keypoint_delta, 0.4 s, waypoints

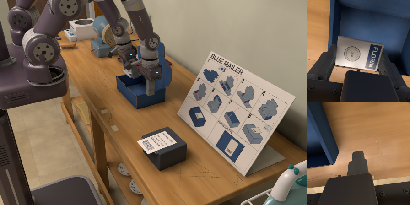R -12 608 1088, 1 100 0, 48 0 -88, 0. L -104 612 1290, 17 98 10, 48 0 -87, 81. Base. Camera 724, 0 52 86, 100 0 0

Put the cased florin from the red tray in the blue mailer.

R500500500501501499501501499 L526569471497500504505502491 B500500500
